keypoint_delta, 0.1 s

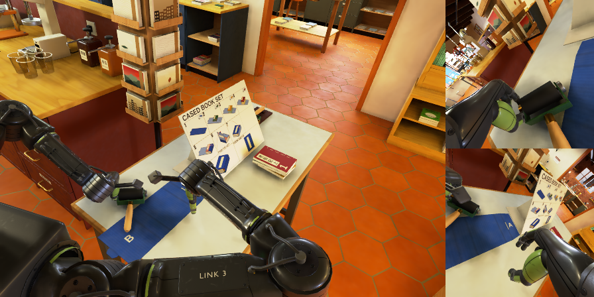R -38 637 571, 0 100 0, 2 0 100, 50, tips 15 14 124, 24 79 126, 6 80 126, -10 40 66, -22 40 59. L -320 755 689, -6 98 17, 23 18 -96, 5, tips 14 -34 122, 15 -63 124, 6 -45 63, -10 -42 56, -22 -42 51. Base. Camera 778, 4 61 79, 100 -7 0

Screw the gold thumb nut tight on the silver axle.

R500500500t500500500m500500500r500500500l500500500 L504505486491494532493491522t507477491i505525489m500500500r500500500l501501500 B500500500
